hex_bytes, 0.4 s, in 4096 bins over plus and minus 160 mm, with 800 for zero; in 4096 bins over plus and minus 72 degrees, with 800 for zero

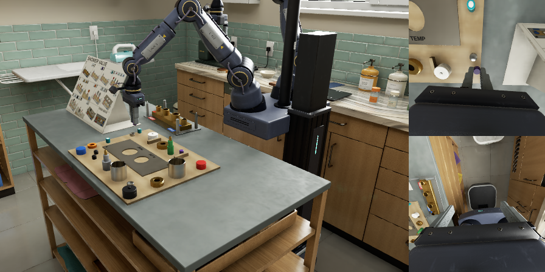R 60 217 1783, 0 100 0, 76 0 65, 110. L -285 494 1357, -1 100 0, -60 -1 80, 16. Base. Camera 563, 0 38 92, 100 -1 0

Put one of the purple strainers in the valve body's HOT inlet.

8008008008008008000003329B674A800800800E82800800800
